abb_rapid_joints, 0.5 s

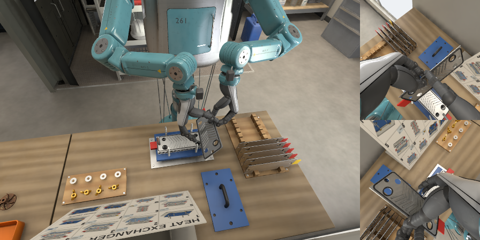R joints 63 18 -62 84 53 -87 148, 545 -33 228, 23 72 -65, 12 -69 -72, 86, tips 15 -4 125, 24 98 125, 7 97 125. L joints 65 18 -70 93 48 -86 151, 520 2 233, 22 -70 -68, -32 -71 63, 0, tips 16 -44 123, 24 -58 125, 6 -56 124. Torso joints 459. Base. Camera 885 -176 733, -61 11 -79, 16 99 2
T_ROB_R: MoveAbsJ [62.7,18.4,-61.5,84.4,52.8,-86.9,148.3], vmax, fine, tool0;
T_ROB_R: g_MoveTo 86.4;
T_ROB_R: Set_thumb [15.2,-3.8,124.5];
T_ROB_R: Set_index [23.9,97.7,125.5];
T_ROB_R: Set_middle [6.5,97.5,125.1];
T_ROB_L: MoveAbsJ [65.1,18.3,-69.9,92.9,47.6,-85.6,150.6], vmax, fine, tool0;
T_ROB_L: g_MoveTo 0.0;
T_ROB_L: Set_thumb [15.6,-43.6,123.4];
T_ROB_L: Set_index [23.8,-57.6,124.8];
T_ROB_L: Set_middle [6.3,-56.5,124.1];
Set_torso [458.5];
Set_base [0.0,0.0,0.0];

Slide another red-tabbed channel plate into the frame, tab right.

T_ROB_R: MoveAbsJ [62.3,16.6,-62.3,82.1,51.5,-85.6,148.4], vmax, fine, tool0;
T_ROB_R: g_MoveTo 86.1;
T_ROB_R: Set_thumb [15.2,-3.7,124.6];
T_ROB_R: Set_index [23.8,96.8,125.5];
T_ROB_L: MoveAbsJ [65.1,18.3,-69.8,93.0,47.6,-85.6,150.6], vmax, fine, tool0;
T_ROB_L: Set_thumb [15.9,-57.2,118.0];
T_ROB_L: Set_index [22.5,-50.7,121.9];
T_ROB_L: Set_middle [5.8,-50.7,121.4];
Set_base [-0.1,-0.2,0.0];
